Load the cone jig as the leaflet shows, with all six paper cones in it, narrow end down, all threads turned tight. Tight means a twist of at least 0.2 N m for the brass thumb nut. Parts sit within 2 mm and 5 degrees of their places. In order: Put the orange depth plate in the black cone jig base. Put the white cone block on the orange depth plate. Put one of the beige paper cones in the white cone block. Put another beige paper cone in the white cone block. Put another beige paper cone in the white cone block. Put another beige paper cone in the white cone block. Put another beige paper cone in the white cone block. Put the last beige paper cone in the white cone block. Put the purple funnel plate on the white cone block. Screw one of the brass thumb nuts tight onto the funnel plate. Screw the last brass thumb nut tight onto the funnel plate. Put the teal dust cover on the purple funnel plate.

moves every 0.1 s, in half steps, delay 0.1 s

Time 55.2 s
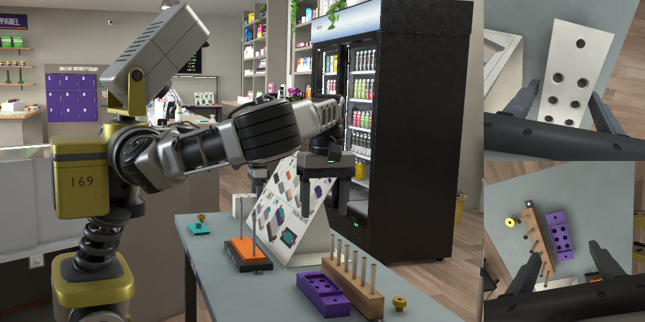C509 R540566487500600500403500476072e507516423 L511606669500600500480500598074e446543638

L500500500502500500460
L500500502500500500460
L500500500500500500490
L500496500500500500490
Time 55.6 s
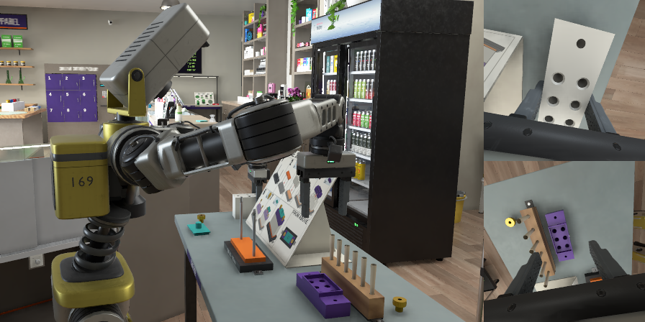C509 R540566487500600500403500476072e507516423 L511606669500600500480500598055e446543638

L498470500500500500490
L492440498
L471418490500502500500
L445412485500504500500
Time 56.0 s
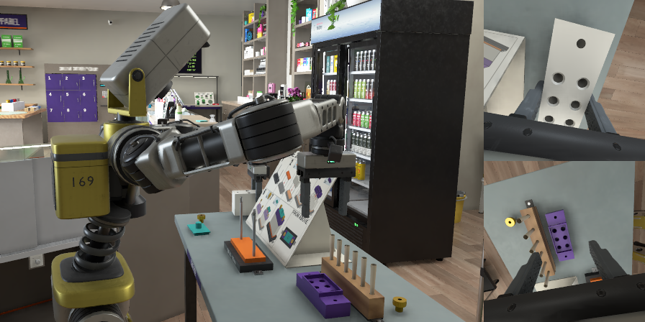C509 R541566487500600500403500476072e507516423 L510601669500600500480500598056e444540639

L429416478500506500500e410464531
L423424472498508500500e410470525
L424430460498512500500e413476517
L431430450500516500500
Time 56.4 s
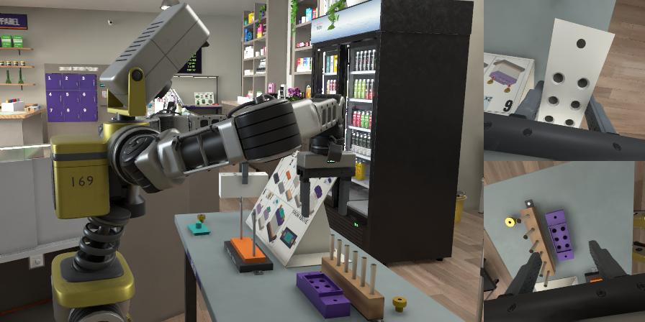C509 R541566487500600500403500476072e507516423 L497584664500600501485499599056e427533646

L442434435500524500500
L456440421498530500500
L475452412498534500500
L491464409500536500500
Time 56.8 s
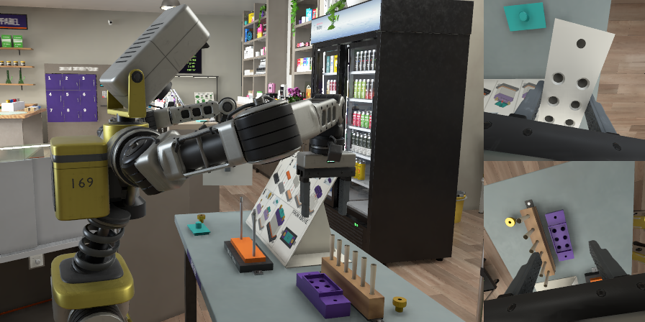C509 R540566487500600500403500476072e507516423 L484571651500600501501499600056e413531647

L505474410500538502500
L515482411498538502500
L521484409498538500500e538486496
L521486411500538500500e540482494
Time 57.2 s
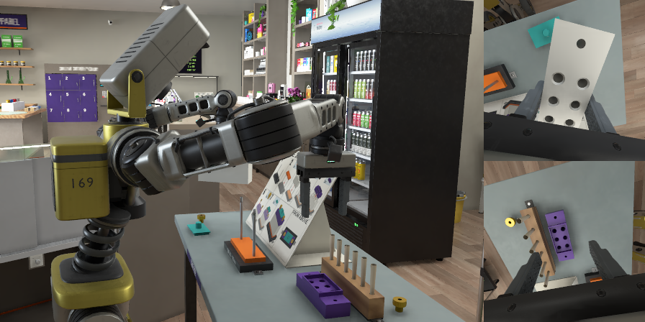C509 R541566487500600500403500476072e507516423 L484566632500600500528500596056e416529647

L521486411500538500500e549482491
L521488413500538500500e555486487
L523488413500536500500e557486485
L521488413498536500500e559486481
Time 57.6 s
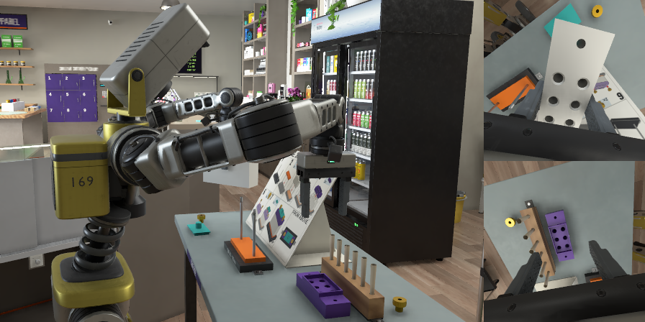C509 R541566487500600500403500476072e507516423 L489564613500600501554500584056e427526645

L521486413498536500500e561488477
L521486413500536500500e564484472
L521488413500538500500e566482466
L521488413500538500500e566484462
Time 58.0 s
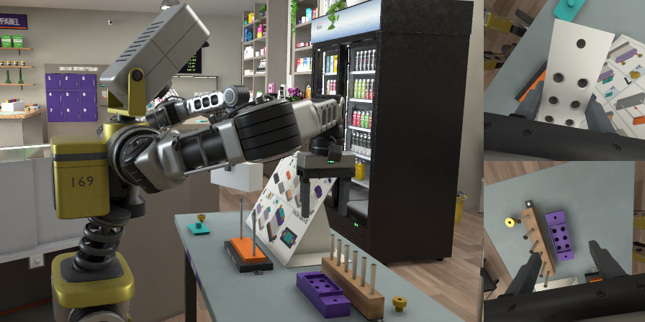C509 R541566487500600500403500476072e507516423 L493562594500600500575500566056e440523640

L521486413500536500500e565484458
L521488413500536500500e563486453
L521488415498536500500e559486449
L519492421498534500500
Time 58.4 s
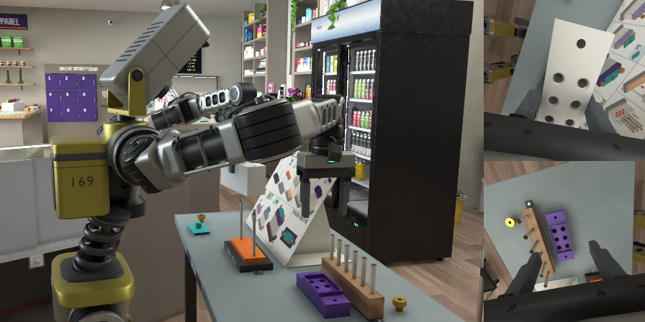C509 R541566487500600500403500476072e507516423 L498560576499600501590500543056e455519631

L513508443500524498500
L508526468500514498500
L503522490
hold
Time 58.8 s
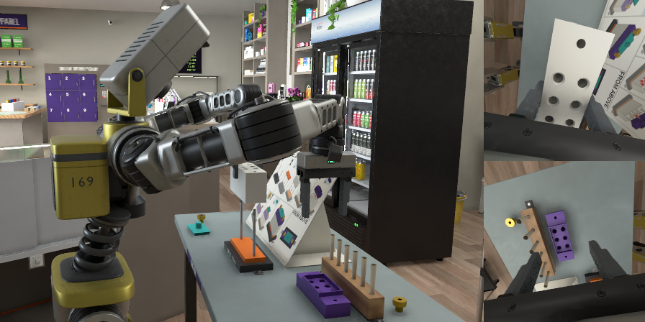C509 R541566487500600500403500476072e507516423 L501563563500600500597500525056e463520623

hold
hold
L500508500
L500520498
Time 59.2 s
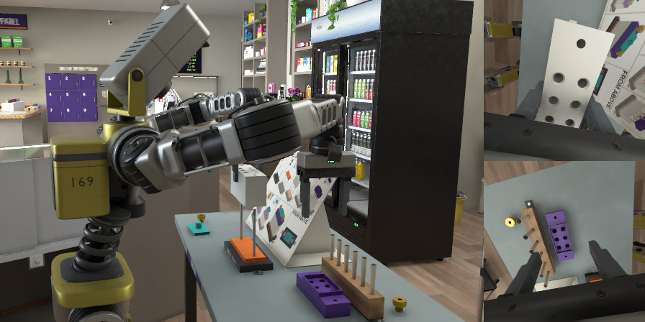C509 R541566487500600500403500476072e507516423 L501564563500600500597500524056e463520623

L498528498
L500530500
L500548500
L500568500
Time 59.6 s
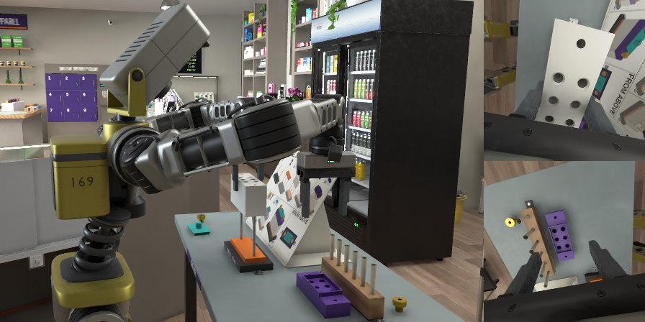C509 R541566487500600500403500476072e507516423 L501571562500600500597500524056e464524623

L498580500e502536504
L500580500e502534502
L500570500
L500558500
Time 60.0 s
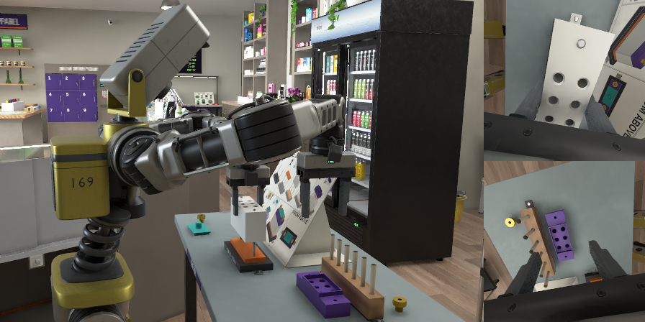C509 R541566487500600500403500476072e507516423 L501589562500600500597500524056e464532624

L498542500
L498528500
L500512500
hold
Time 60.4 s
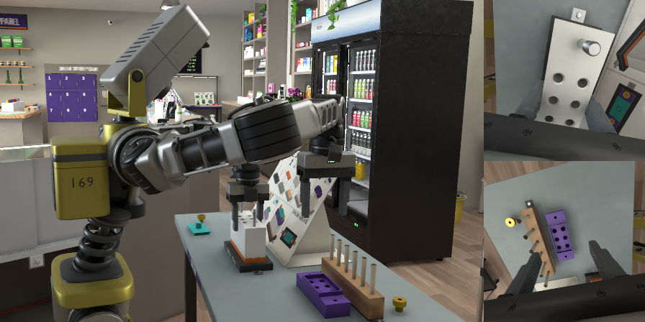C509 R541566487500600500403500476072e507516423 L501598563500600500597500524056e465538624

hold
R503506510498492500500 L500502500500500500516
R507510524496484500500 L500498500
R512516539492474498500 L498474502
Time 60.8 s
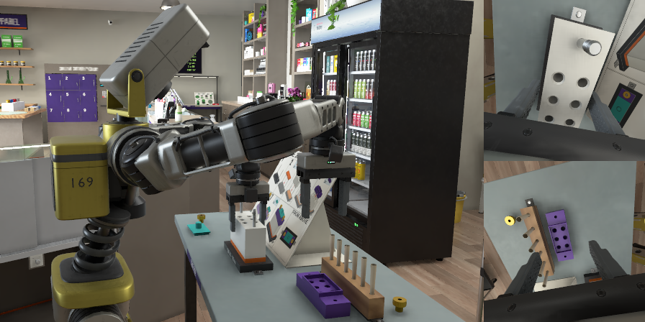C509 R541567488500600499404500472072e508516424 L501598562500600500597500524072e465538624

R515522549490468495500 L498442504
R517524553490464495500 L491422518
R519524553492464494460 L482416535
R517524553492464494460e527486558 L471434560e447464543
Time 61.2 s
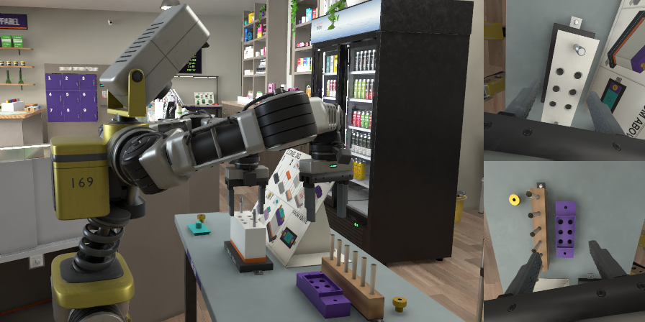C509 R544572499504600492414499450072e515513434 L500585565500600500597500524072e463533626

R517524555490464493460 L461456580
R519522557490464491486 L457472590
R519524555492462492500 L455480592
R519524553494464492500 L453484591
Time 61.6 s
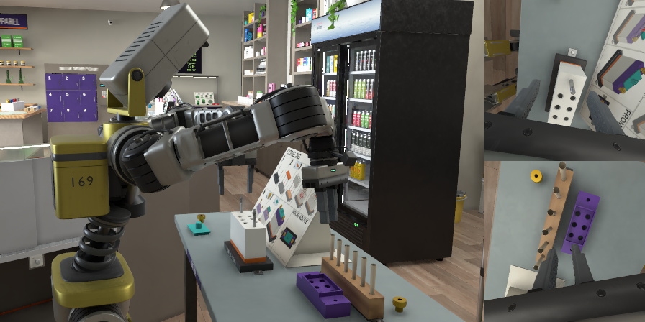C509 R548577511512598487430499428022e521511448 L492576582501600500597500524072e449528637

R519524555495464490500 L455484594
R519524557495464490500 L455484594
R519524555495464490500 L455484594e407500521
R515534547496470492500 L455484594
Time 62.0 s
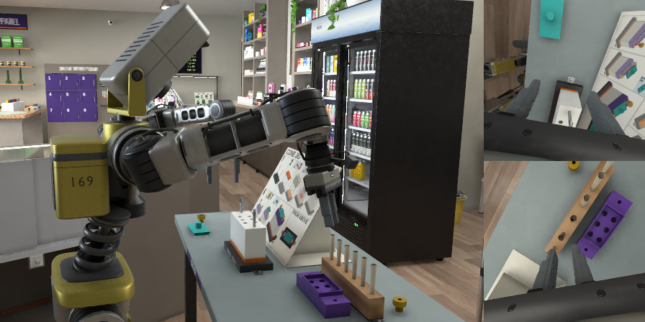C509 R552582523522597487452499412022e524512460 L482573602500600500597500524072e428530645

R512548535498478494500 L455482592
R507552518500488496500 L455484592
R502548506 L455484592
R500530500 L457484588
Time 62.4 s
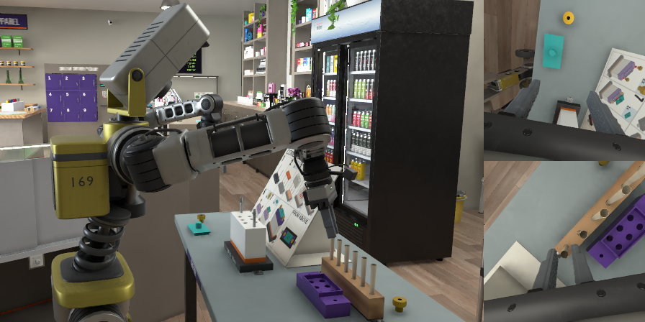C509 R554592529527596489465500406022e526517467 L472569622500600499597500524072e408531647

L462486578
L473490559
L482494537
R500500500 L491496518
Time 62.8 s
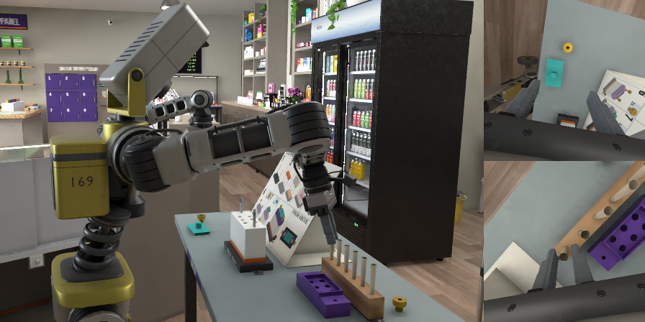C509 R554595529527596490465500406022e527519468 L464566637500600499597500524072e396533646

L498498506
hold
hold
R500500500500500500497
R500500500500500500496
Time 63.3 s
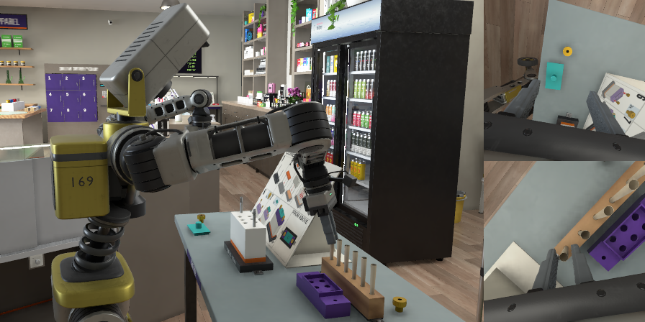C509 R554595529527596490465500406022e527519467 L464566639500600500597500524072e395533646

hold
R500500500500500500497
hold
R500500500500500500497
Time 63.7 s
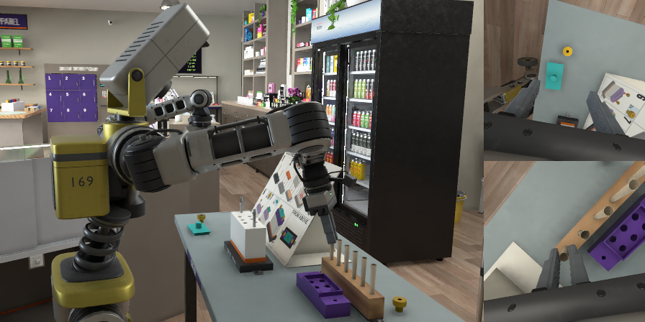C509 R554595529527596490465500406015e527519467 L464566639500600500597500524072e395533646

hold
R500500500500500500497
hold
hold
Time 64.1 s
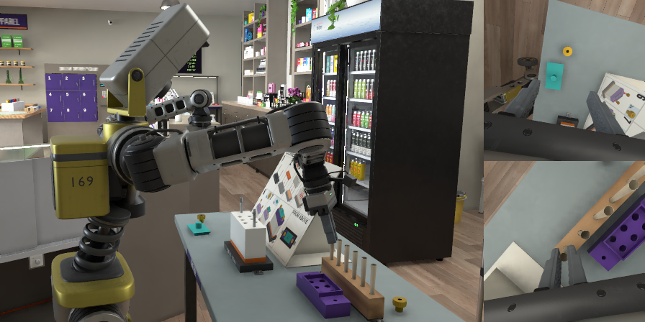C509 R554595529527596490465500406010e527519467 L464566639500600500597500524072e395533646

R500496500
R500472500
R500444500500500500496e490468493
R496422500500498500509
R488412503500496500500
